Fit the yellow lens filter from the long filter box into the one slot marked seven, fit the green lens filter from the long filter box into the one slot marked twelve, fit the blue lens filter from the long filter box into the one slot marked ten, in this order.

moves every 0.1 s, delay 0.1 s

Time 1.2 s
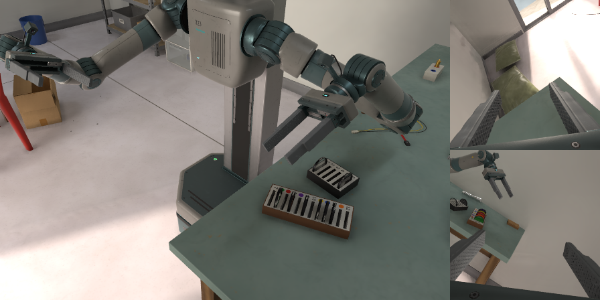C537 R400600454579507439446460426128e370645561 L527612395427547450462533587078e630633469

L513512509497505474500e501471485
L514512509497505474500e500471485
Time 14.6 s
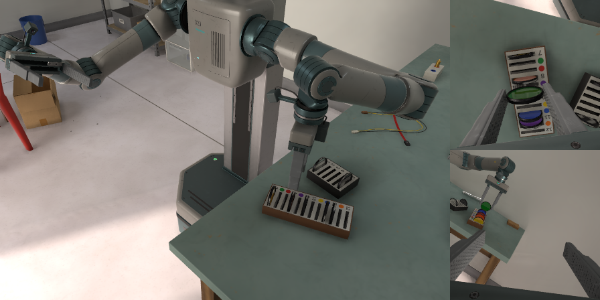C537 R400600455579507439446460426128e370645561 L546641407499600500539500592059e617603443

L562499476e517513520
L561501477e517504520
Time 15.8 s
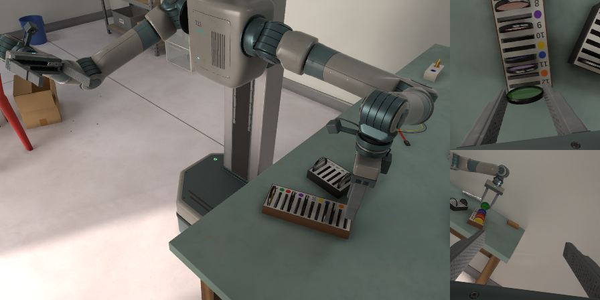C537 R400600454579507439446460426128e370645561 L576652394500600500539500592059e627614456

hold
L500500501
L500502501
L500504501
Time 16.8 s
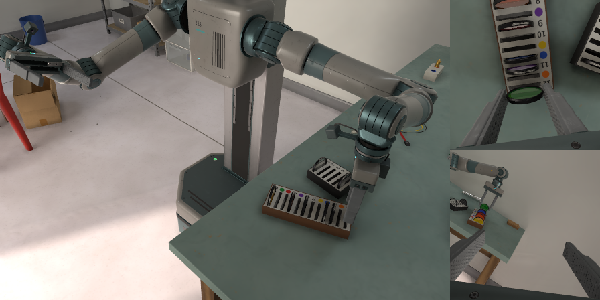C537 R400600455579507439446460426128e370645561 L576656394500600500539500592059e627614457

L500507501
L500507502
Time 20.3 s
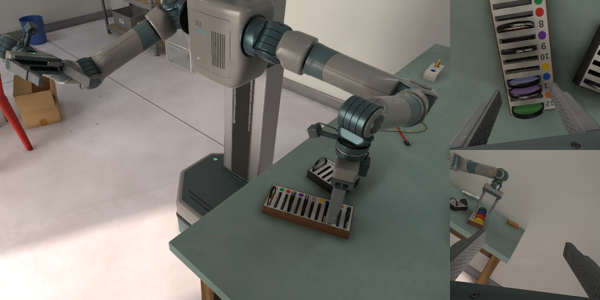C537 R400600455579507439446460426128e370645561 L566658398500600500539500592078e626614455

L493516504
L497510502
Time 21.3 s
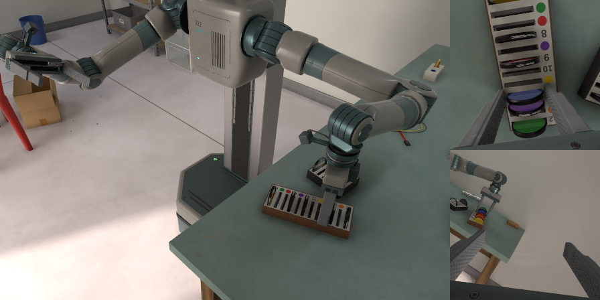C537 R400600455579507439446460426128e370645561 L564663399500600500539500592059e626614455

L500499501500500500490
L500498501500500500490
L500496501499500500490
L500492501
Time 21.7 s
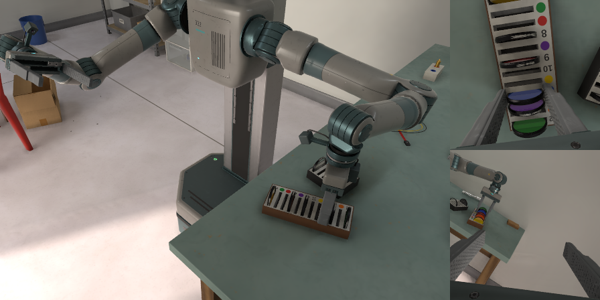C537 R400600454579507439446460426128e370645561 L564663399500600500539500592059e626614455

L500484501
L500477501500500500500
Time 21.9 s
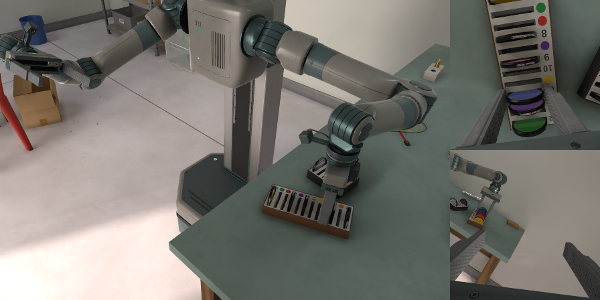C537 R400600454579507439446460426128e370645561 L564662399500600500539500592059e626614455

L500469501
L498465502
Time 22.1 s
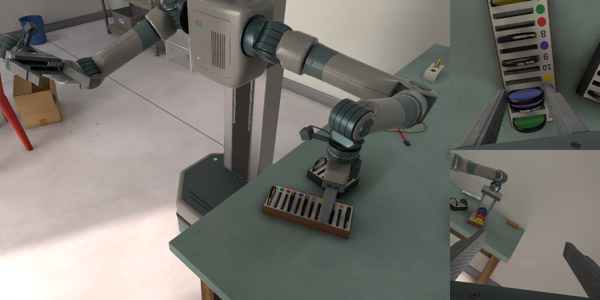C537 R400600455579507439446460426128e370645561 L564659399500600500539501592059e625614454

L492465505
L485470508
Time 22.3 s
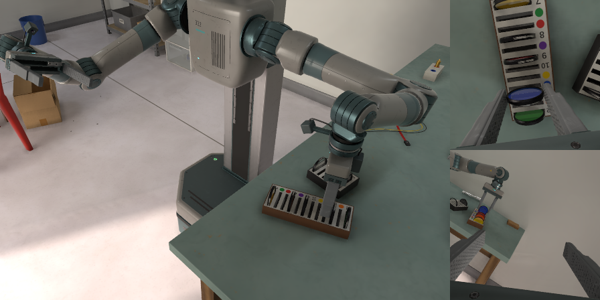C537 R400600454579507439446460426128e370645561 L564654399499600500539500592059e625613453

L479485510
L478500511
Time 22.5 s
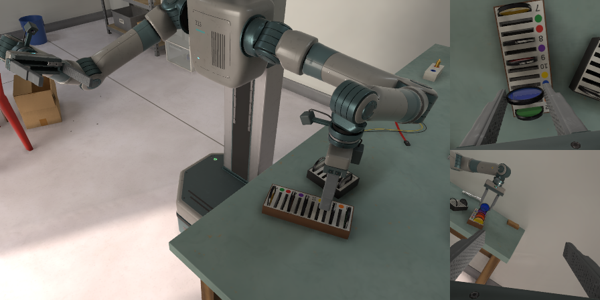C537 R400600454579507439446460426128e370645561 L562649400500600500539500592059e623611451

L483511509
L490514506
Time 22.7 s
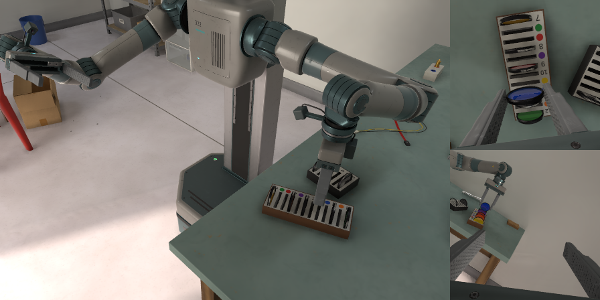C537 R400600455579507439446460426128e370645561 L558648402500600500539500592059e622609450

L496511504
hold
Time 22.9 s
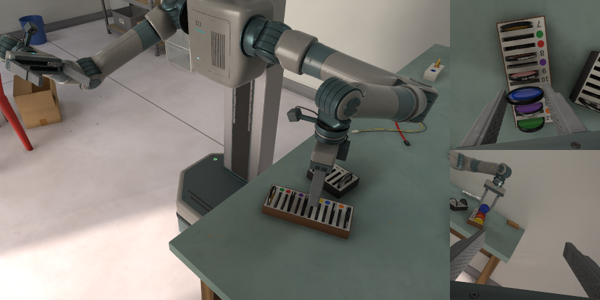C537 R400600454579507439446460426128e370645561 L556651403500600500539500592059e622609449

hold
hold
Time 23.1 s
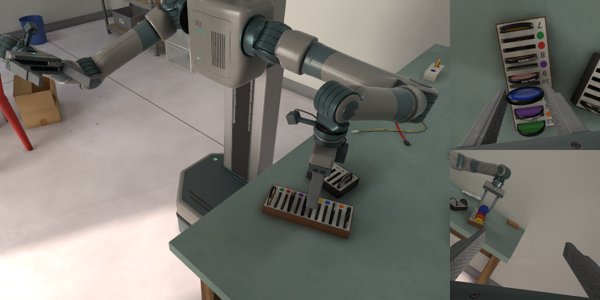C537 R400600454579507439446460426128e370645561 L556652403500600500539500592059e622610450

L500499501
hold
L500500501
L500502501
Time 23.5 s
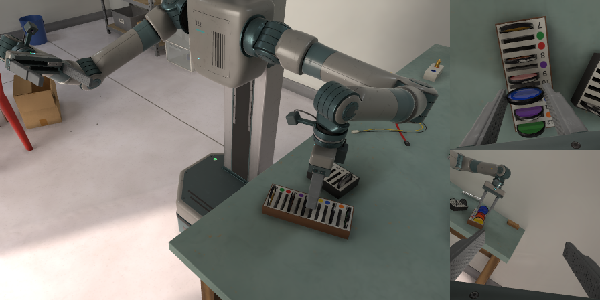C537 R400600455579507439446460426128e370645561 L556652403500600500539500592059e622610450

L500504501
L500506501
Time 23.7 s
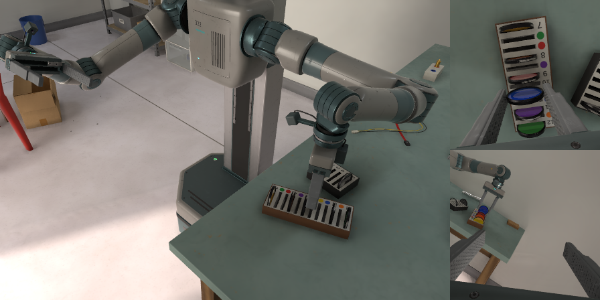C537 R400600455579507439446460426128e370645561 L556653403500600500539500592059e622610450

L500506501
L500506501
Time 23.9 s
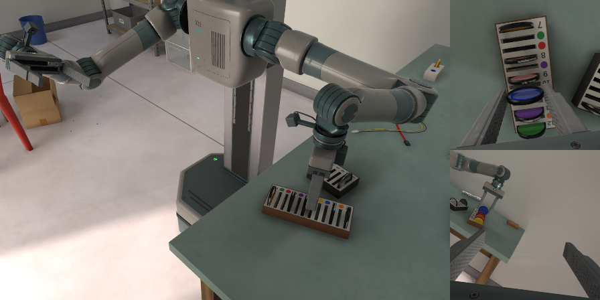C537 R400600454579507439446460426128e370645561 L556654403500600500539500592059e622610450

L500506501
L500506501
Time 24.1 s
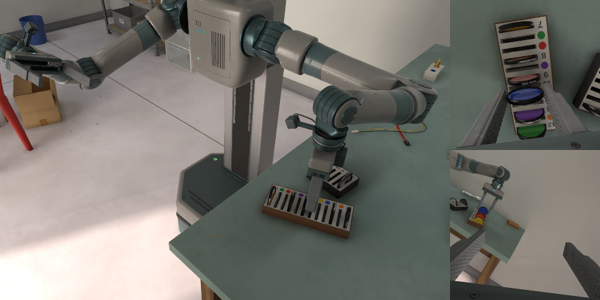C537 R400600454579507439446460426128e370645561 L556655403500600500539500592059e623610450

L500507501
L500507501
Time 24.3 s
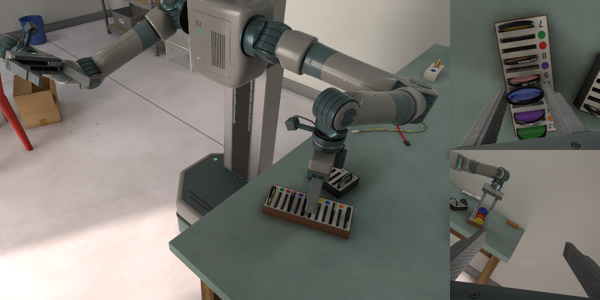C537 R400600455579507439446460426128e370645561 L556656403500600500539500592059e623611450

L500507502
L500506502
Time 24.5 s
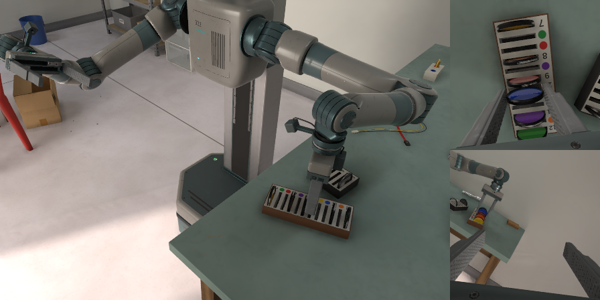C537 R400600454579507439446460426128e370645561 L556658403500600500539500592059e623611451

L500506502
L500506501
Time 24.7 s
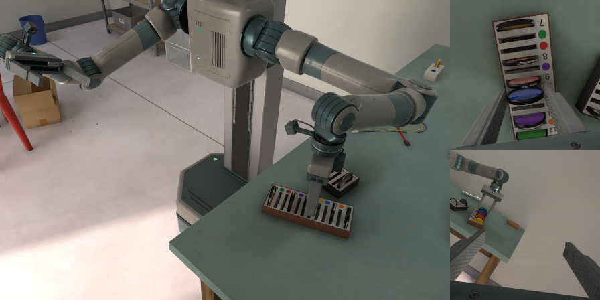C537 R400600454579507439446460426128e370645561 L556659403500600500539500592059e623611451

L500506501
L500506501
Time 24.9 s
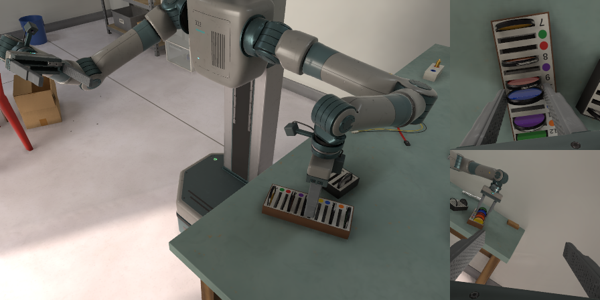C537 R400600455579507439446460426128e370645561 L556660403500600500539500592059e623611451

L500506501
L500507501
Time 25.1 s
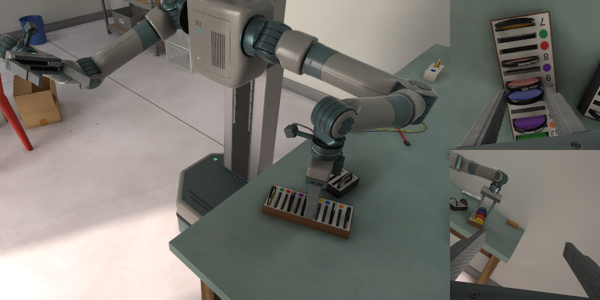C537 R400600454579507439446460426128e370645561 L556661403500600500539500592059e623612451

L500505501
hold
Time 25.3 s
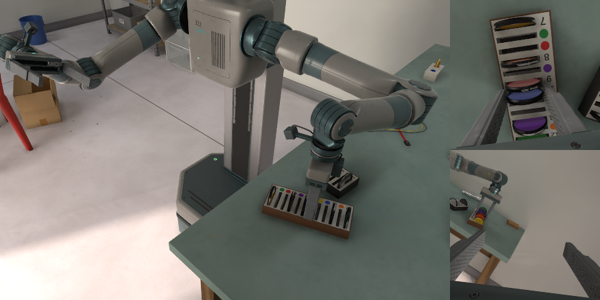C537 R400600454579507439446460426128e370645561 L556662403500600500539500592059e623612451

hold
hold
L500501502500500500519
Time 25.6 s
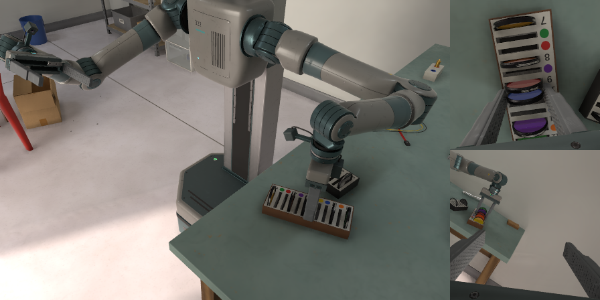C537 R400600455579507439446460426128e370645561 L556663403500600500539500592059e623612452

hold
hold
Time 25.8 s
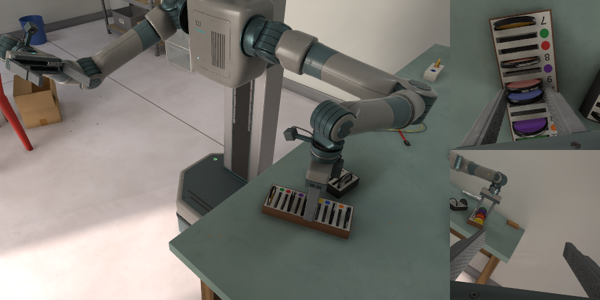C537 R400600455579507439446460426128e370645561 L556663403500600500539500592061e623612452

hold
L500495501
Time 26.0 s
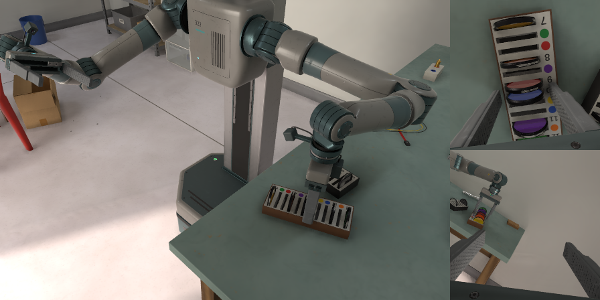C537 R400600455579507439446460426128e370645561 L556663403500600500539500592077e623612451

L500486501
L500471502499500500500
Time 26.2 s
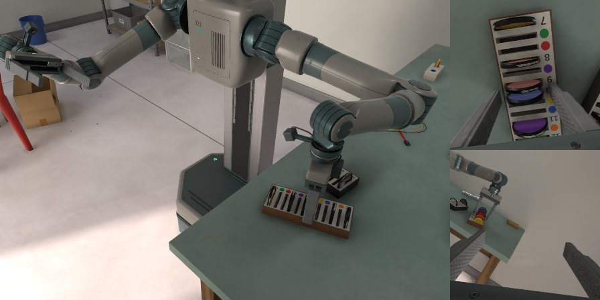C537 R400600454579507439446460426128e370645561 L556663403500600500539500592078e623612451

L500454502
L499445505495500499500
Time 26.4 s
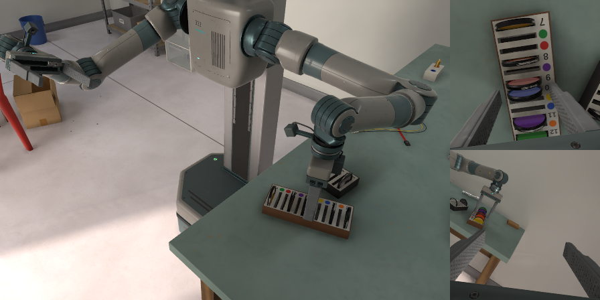C537 R400600454579507439446460426128e370645561 L556658403500600500539500592078e623612451

L499442511490501499500
L498446516484501498500
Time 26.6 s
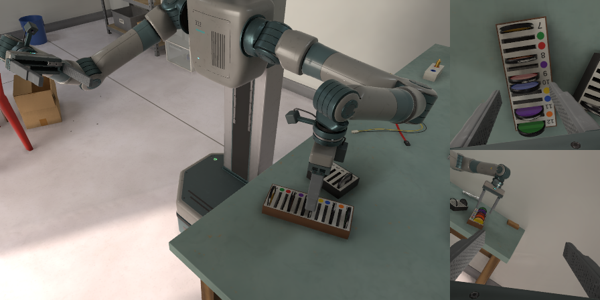C537 R400600454579507439446460426128e370645561 L556650403500600498539502592078e622611450

L499452521480500497500e503497503
L498458522478500497500e505490505
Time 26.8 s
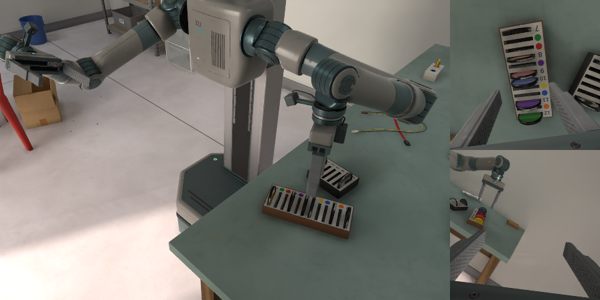C537 R400600454579507439446460426128e370645561 L555641406501599488540510591078e622611450

L498461523477500497500e509484508
L497463523477500497500e508479507
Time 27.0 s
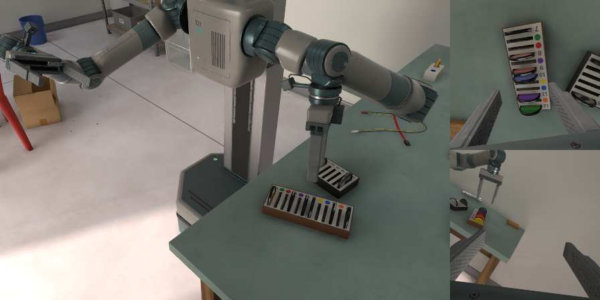C537 R400600455579507439446460426128e370645561 L555634409502597476540521589078e623610451

L497464523477500497500e509476507
L498470519481500498500e507479506
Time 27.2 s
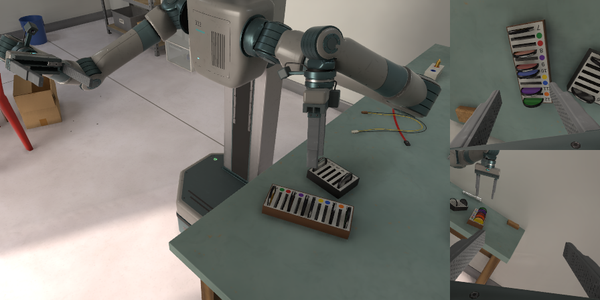C537 R400600455579507439446460426128e370645561 L555629412504593463540532586078e625607452

L499480513487500499500
hold
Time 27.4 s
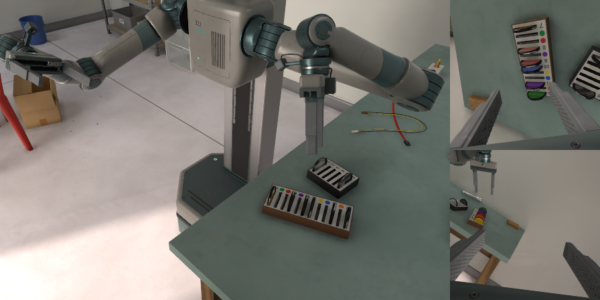C537 R400600455579507439446460426128e370645561 L554624416505588453541541581078e626604453

hold
hold
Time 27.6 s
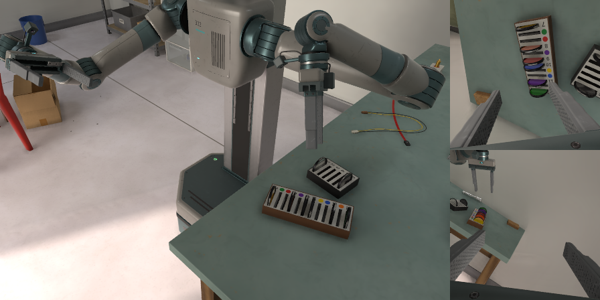C537 R400600455579507439446460426128e370645560 L554623416505586450541544580078e626602454

hold
hold
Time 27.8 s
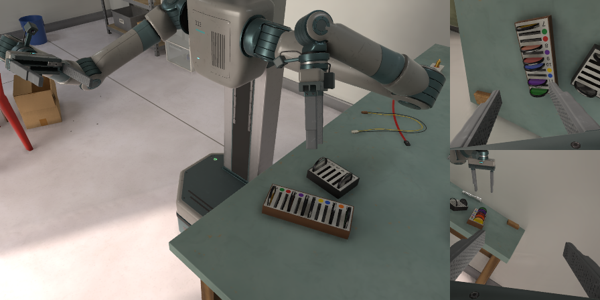C537 R400600454579507439446460426128e370645560 L554623416505586450541544580078e627602454

hold
hold
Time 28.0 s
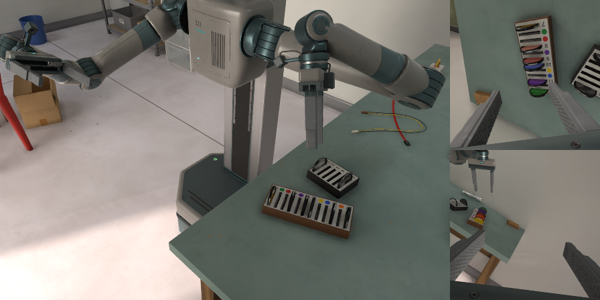C537 R400600454579507439446460426128e370645560 L554623416505587450541544580078e626602454

hold
hold
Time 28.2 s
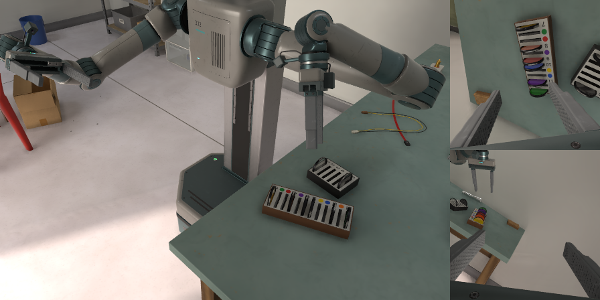C537 R400600454579507439446460426128e370645560 L554623416505587450541544580078e626602454

hold
hold
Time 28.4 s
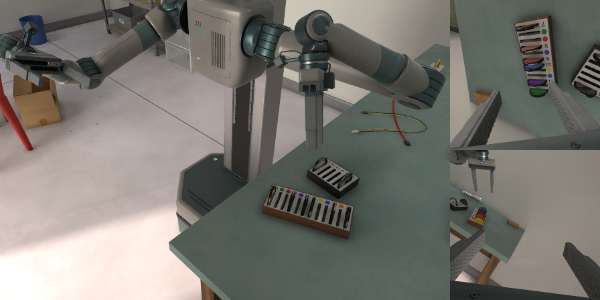C537 R400600454579507439446460426128e370645560 L554623416505587450541544580078e626602454

done
